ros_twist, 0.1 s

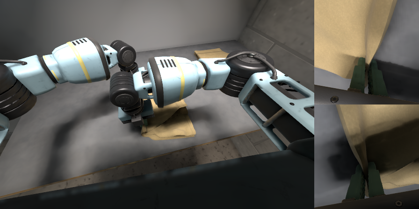R 414 13 824, 0 -15 -99, 3 -99 15, 8. L 590 18 825, 1 -16 -99, -3 99 -16, 7. Base. Head -9 54. Camera 204 -11 1242, 58 -9 -81, -15 -99 0

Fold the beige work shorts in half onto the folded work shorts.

right_twist: {linear: {x: 0.000, y: 0.000, z: 0.000}, angular: {x: 0.00, y: 0.00, z: 0.00}}
right_gripper: {position: 0.004}
left_twist: {linear: {x: 0.000, y: 0.000, z: 0.000}, angular: {x: 0.00, y: 0.00, z: 0.00}}
left_gripper: {position: 0.004}
cmd_vel: {linear: {x: 0.000, y: 0.000}, angular: {z: 0.00}}
head: {pan: 0.00, tilt: 0.00}
